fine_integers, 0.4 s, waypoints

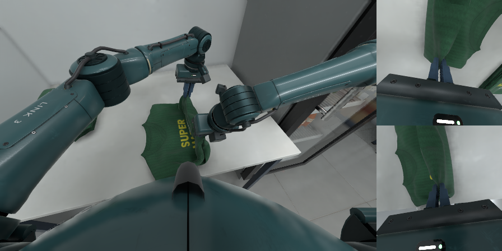R 382 -47 935, 36 24 -90, 23 -96 -17, 5. L 586 5 937, 4 18 -98, -22 96 17, 6. Base. Head 0 50. Camera 106 0 1303, 64 0 -77, 0 -100 0
38195,-4676,93527,-28579,-2812,-5812,528,58551,470,93650,-3428,30533,2706,634,0,0,0,-7,8728

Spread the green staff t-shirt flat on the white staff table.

38204,-4831,93262,-28576,-2809,-5796,0,58552,275,93365,-3432,30556,2646,640,-5,12,1,-1,8725
